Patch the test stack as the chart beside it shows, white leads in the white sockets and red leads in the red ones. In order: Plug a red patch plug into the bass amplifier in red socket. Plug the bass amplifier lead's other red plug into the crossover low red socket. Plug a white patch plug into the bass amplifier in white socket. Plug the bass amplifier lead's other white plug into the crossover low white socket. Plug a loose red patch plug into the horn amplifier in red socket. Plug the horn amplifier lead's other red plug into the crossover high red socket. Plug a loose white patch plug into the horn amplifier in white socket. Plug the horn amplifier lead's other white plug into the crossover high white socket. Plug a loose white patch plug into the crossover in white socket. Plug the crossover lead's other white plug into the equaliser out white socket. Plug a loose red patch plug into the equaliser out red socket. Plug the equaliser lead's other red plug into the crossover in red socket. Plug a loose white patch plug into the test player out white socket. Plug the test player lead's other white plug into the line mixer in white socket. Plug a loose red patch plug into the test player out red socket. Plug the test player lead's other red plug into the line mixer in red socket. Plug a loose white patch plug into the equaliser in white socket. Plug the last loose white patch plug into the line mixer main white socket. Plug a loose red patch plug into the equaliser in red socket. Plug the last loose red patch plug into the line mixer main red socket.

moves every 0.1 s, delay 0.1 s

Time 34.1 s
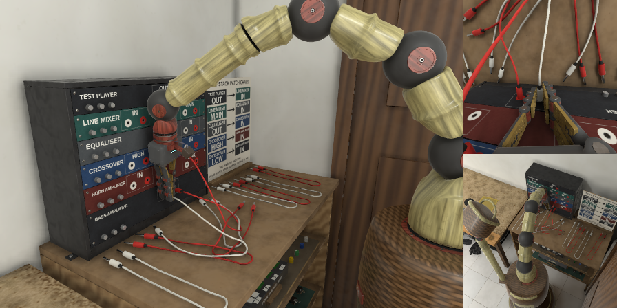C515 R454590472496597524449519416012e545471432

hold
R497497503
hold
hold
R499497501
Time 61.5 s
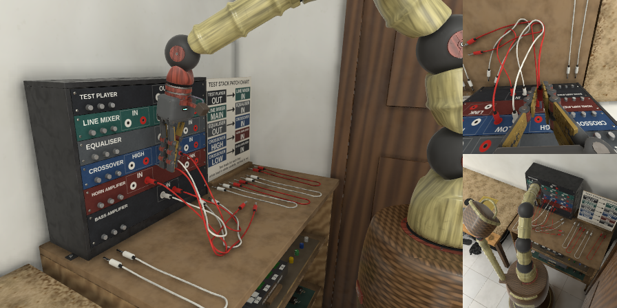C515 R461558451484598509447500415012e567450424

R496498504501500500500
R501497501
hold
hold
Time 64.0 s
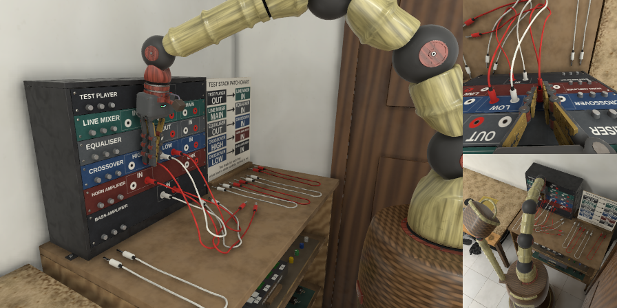C515 R447559460487599509448501415012e554460429

hold
R493497504
R497498503
hold
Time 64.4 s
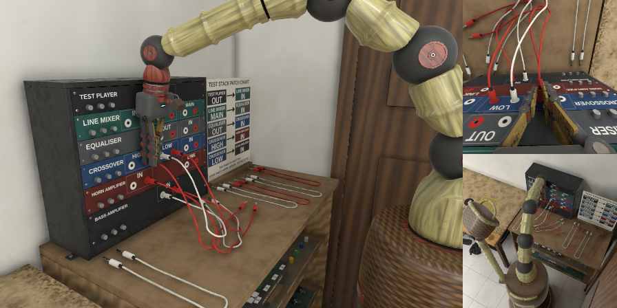C515 R447559461487599509448501415012e552461430

R497498503
hold
hold
R499498501
R501498500501501502512
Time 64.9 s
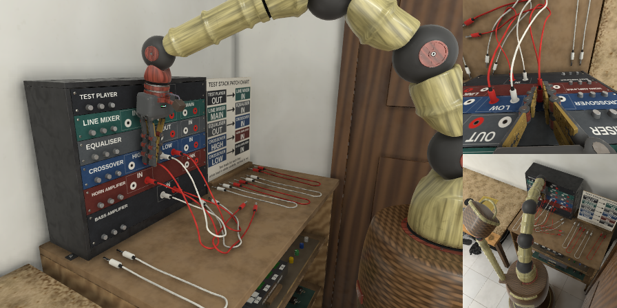C515 R447559461487599509448501415012e553460429

R502498500
hold
hold
hold
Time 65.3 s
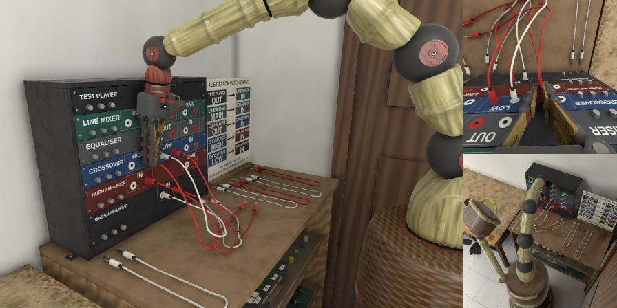C515 R447559460486598510447501415014e555459429

R502498500
hold
hold
R502497500
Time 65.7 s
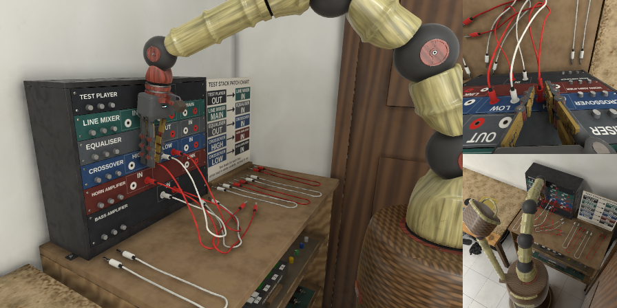C515 R447559460485598510447501415024e555458429

R504491498
R508484494
R513477483
R516477471
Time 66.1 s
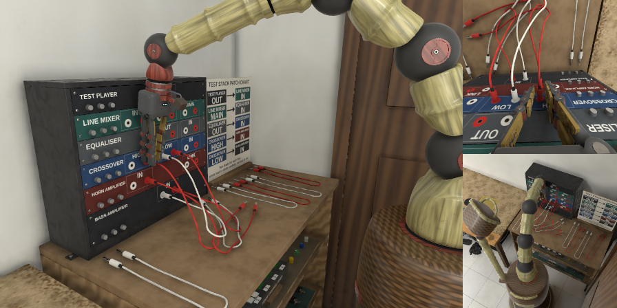C515 R448556459485598510447501415024e557457428

R505491458
R491510451500499500500
R481529451
R479536455
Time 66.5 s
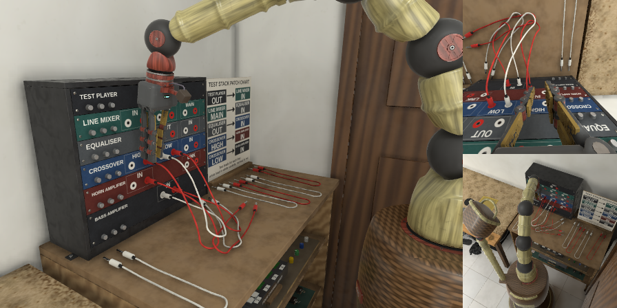C515 R451552444484598511447501415024e560454421

R481541462499500501500
R485545468
R489550476
R490551482
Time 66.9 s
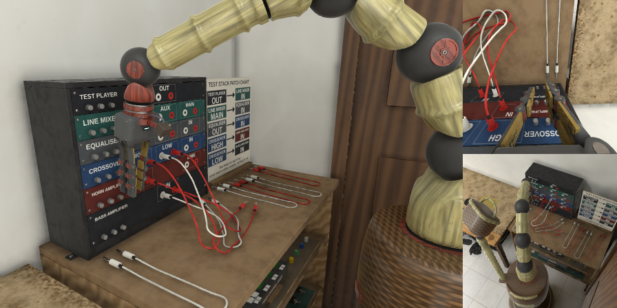C515 R442569428485598510447501415024e551462415

R494544490
R498536495
R500523499
R501516500
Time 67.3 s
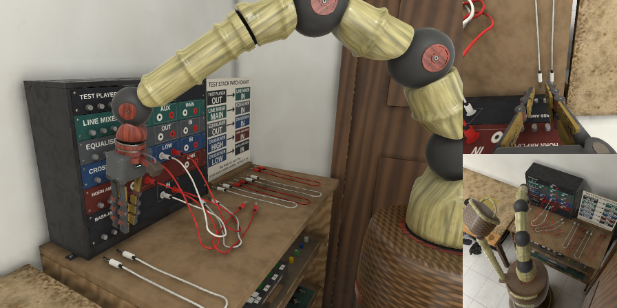C515 R439588423485598510447501415024e543470413

R501507501
R501502501500500501500
hold
hold
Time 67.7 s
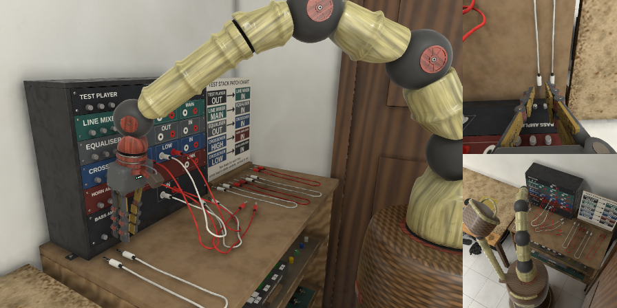C515 R439593422484598510448500415024e542472413

hold
R503507500
R505517500
R507525500
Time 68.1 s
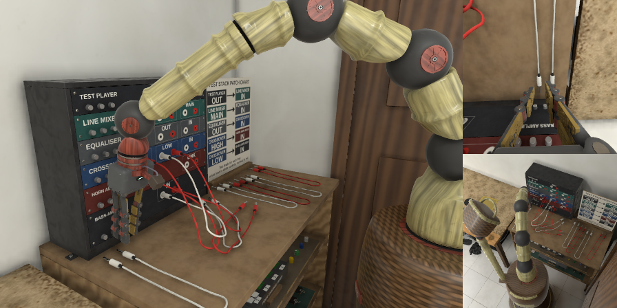C515 R439595422484598510447500415024e542472413

R505524500
R504522500
R502519500
R501513500
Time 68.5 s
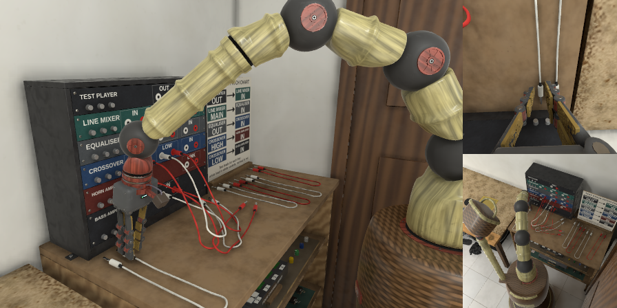C515 R441605422484598510447500415024e539476413

R501507500
hold
R502500501
hold
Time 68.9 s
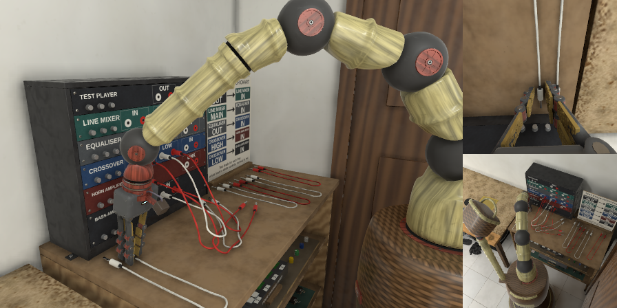C515 R441608422483598510448500415024e538478413

hold
R501500501500500500475
hold
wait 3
R502500501
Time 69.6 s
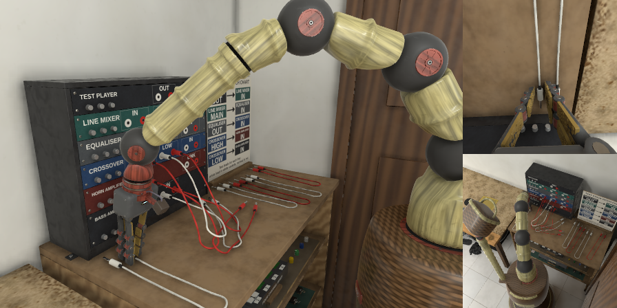C515 R440608422484598510448500415021e538479413

hold
hold
Re492503499
hold
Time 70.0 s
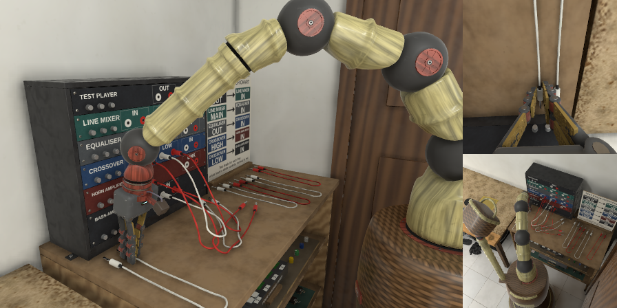C515 R441608422483598510447500415013e538478413

R501494501
R501484501
R505470503
R512456507
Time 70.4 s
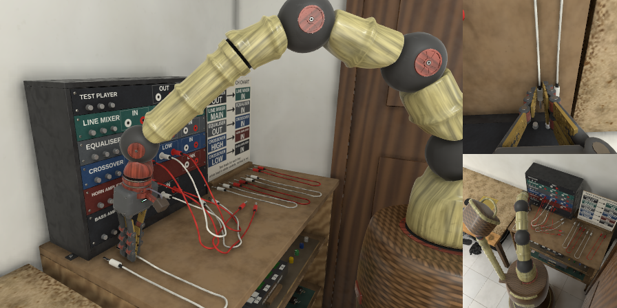C515 R441605422483598510448500415012e538477413

R519450514
R525448520
R527453526
R525456530
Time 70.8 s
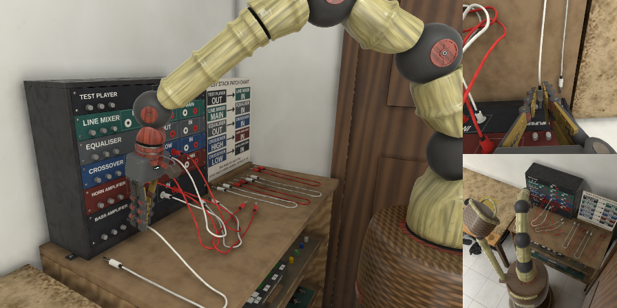C515 R450584429483598510448499415012e552462416

R518465530
R508474528501500499500
R499485522
R493493516
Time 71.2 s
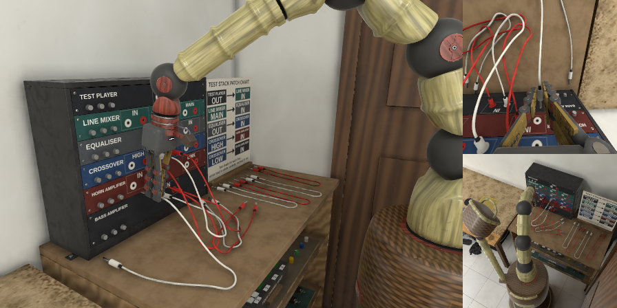C515 R454574439483598510448500415012e558457419

R493497509
hold
hold
hold
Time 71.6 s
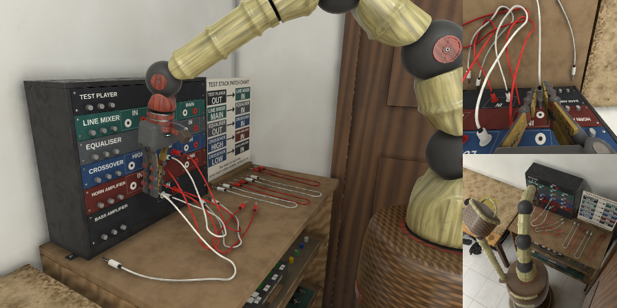C515 R452573442484598511448501415012e556458421

hold
hold
hold
hold
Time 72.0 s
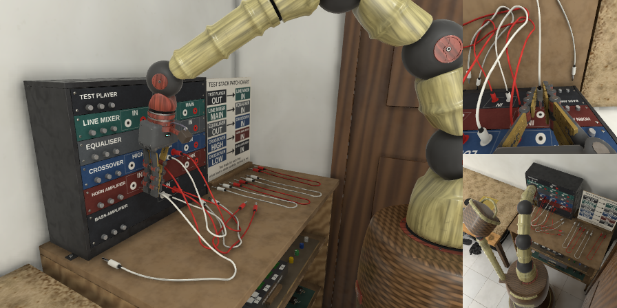C515 R452573442484598511448501415012e556458421

hold
R496498505500501499500
R491497509
R488498510
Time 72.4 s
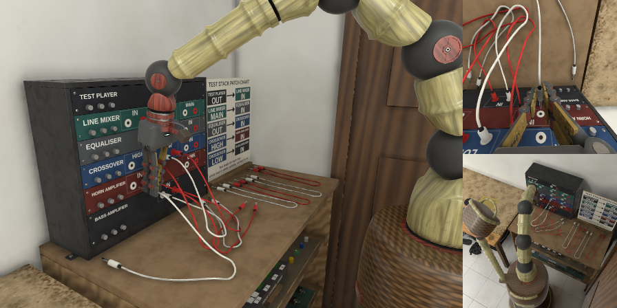C515 R451573443485598511447501415012e556458421

R490499508
R492498506
R493497506
hold
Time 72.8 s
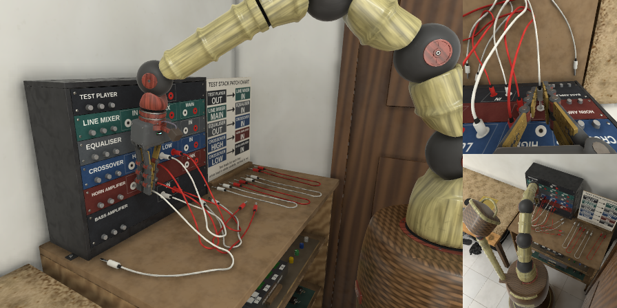C515 R446573446485598511447501415012e552461423

R499498502
R501498501
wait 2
R495497504
R489497508
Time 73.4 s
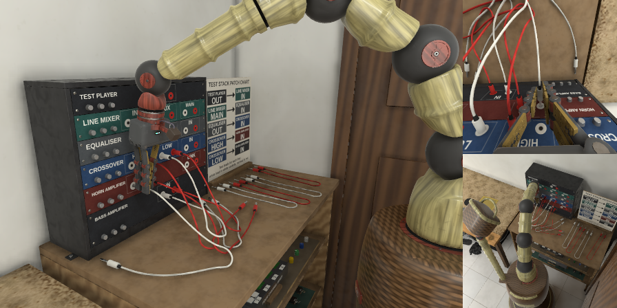C515 R445573447485598511447501415012e551462423

R486497510
R485497511
R485496510
R485496510
